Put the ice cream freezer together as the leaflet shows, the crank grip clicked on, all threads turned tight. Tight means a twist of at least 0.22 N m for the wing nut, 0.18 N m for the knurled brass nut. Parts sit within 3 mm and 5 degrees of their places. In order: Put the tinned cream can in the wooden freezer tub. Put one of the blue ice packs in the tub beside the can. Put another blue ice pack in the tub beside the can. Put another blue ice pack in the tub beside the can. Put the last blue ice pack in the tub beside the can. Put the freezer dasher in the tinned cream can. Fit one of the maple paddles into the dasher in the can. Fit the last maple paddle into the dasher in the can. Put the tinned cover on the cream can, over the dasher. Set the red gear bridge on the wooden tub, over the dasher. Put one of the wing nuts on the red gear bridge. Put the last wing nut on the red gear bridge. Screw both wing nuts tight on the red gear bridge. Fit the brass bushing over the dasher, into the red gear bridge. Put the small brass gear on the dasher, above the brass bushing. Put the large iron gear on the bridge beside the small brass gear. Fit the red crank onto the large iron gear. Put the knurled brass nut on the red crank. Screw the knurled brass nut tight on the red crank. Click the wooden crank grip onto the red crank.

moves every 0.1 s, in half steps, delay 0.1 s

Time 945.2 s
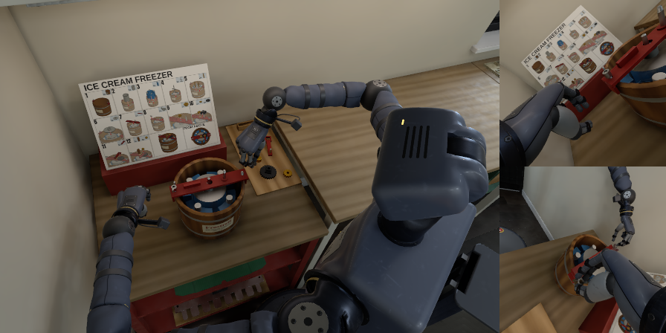C551 R515701420501600500438500422008t515534624i523556625m506557625r490543556l478542551e607650449 L434714384496594534508534406024t515473624i524434626m507434625r490460566l479460559e456658270

R468476475500474500500
R480496486500486500500
R492504494500494500500
hold
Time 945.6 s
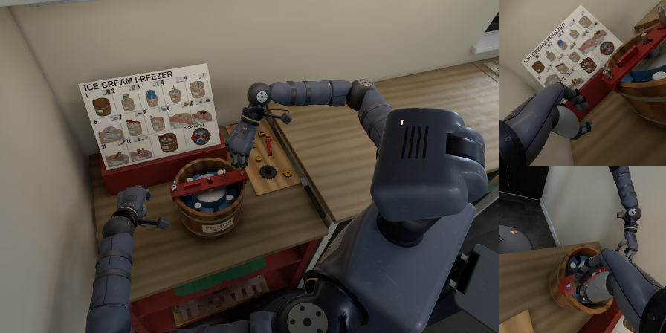C551 R509697416501600500451500413008t515534624i523556625m506557625r490543556l478542551e595650448 L434714384497594534508534406024t515473624i524434626m507434625r490460566l479460559e456658270

hold
hold
R504514499
R508528499
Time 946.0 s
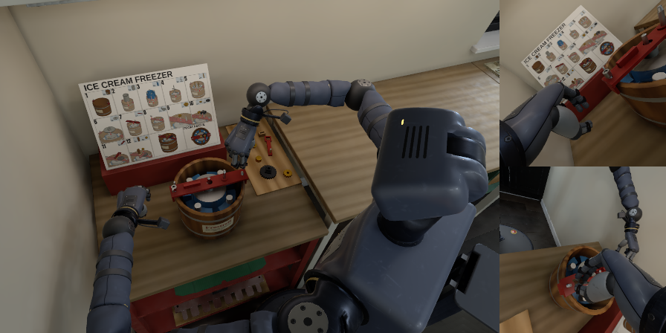C551 R509698416501600500451500413008t515534624i523556625m506557625r490543556l478542551e595650448 L434714384497594534508534406024t515473624i524434626m507434625r490460566l479460559e456658270

R506534500
R503528501e502508499
R500522500e500502500
R499516498
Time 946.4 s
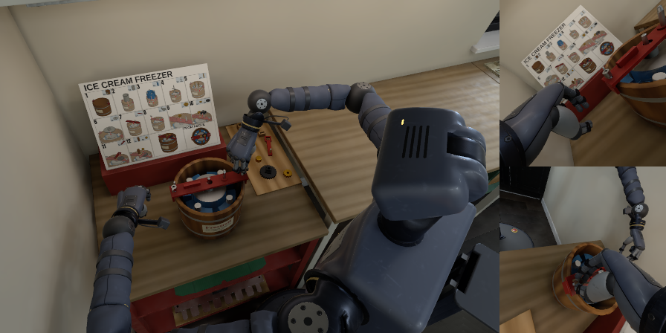C551 R510705416501600500451500413008t515534624i523556625m506557625r490543556l478542551e596652448 L434714384497594534508534406024t515473624i524434626m507434625r490460566l479460559e456659270

R499514498
R500518500
R500516500
hold
